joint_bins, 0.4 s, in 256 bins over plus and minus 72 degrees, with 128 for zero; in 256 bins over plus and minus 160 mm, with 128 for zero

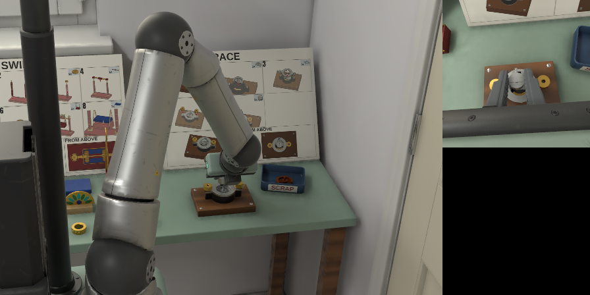R joints -64 27 -21 125 103 39 46, 324 451 85, 0 71 -70, 100 -1 0, 21. Torso joints 399. Camera -40 -990 995, 21 85 -49, 98 -22 4

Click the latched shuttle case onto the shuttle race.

129 130 128 127 129 129 127 0 128
